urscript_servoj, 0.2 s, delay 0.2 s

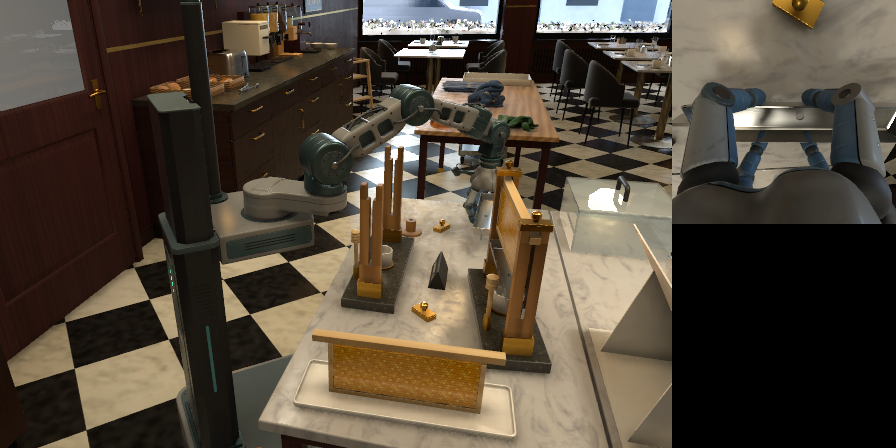R joints 44 -41 56 61 0 61 -5, 697 -143 73, 3 0 -100, 100 3 3, 70, tips 0 -45 157, 44 0 157, 0 44 157, -43 0 157. Torso joints 586. Base. Camera -338 -1296 712, 38 83 -41, 91 -42 -1
servoj([0.7695, -0.7148, 0.9843, 1.0563, -0.0032, 1.0706, -0.0829])
rq_move(144)
set_thumb([0.000, -0.045, 0.157])
set_index([0.044, 0.000, 0.157])
set_middle([0.000, 0.044, 0.157])
set_ring([-0.043, 0.000, 0.157])
set_torso([0.586])
set_base([0.000, 0.000, 0.0000])

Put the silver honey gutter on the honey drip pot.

servoj([0.8992, -0.8688, 0.7771, 1.2091, -0.0082, 1.0079, 0.2281])
rq_move(168)
set_thumb([0.000, -0.031, 0.153])
set_index([0.020, 0.000, 0.150])
set_middle([0.000, 0.021, 0.150])
set_ring([-0.020, 0.000, 0.150])
set_base([0.000, 0.000, 0.0005])
